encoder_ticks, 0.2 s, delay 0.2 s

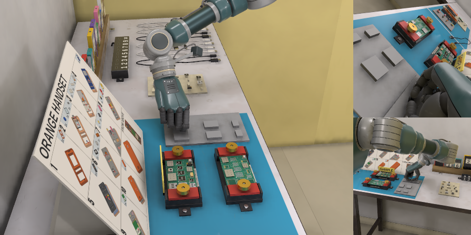R joints 64 38 -84 62 117 -69 -94, 556 -148 9, 0 2 -100, -25 97 2, 0, tips 17 35 106, 19 56 107, 6 43 71, -10 40 63, -21 40 57. Torso joints 708. Base. Camera 631 740 616, -7 -84 -54, -100 9 -2
2776,2482,1096,2757,3376,1263,983,0,17,35,106,19,56,107,6,43,71,-10,40,63,-21,40,57,708,0,0,2048

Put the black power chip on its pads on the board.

2782,2489,1099,2771,3374,1259,994,0,18,38,105,20,53,106,6,43,66,-10,41,60,-20,41,55,708,0,0,2048
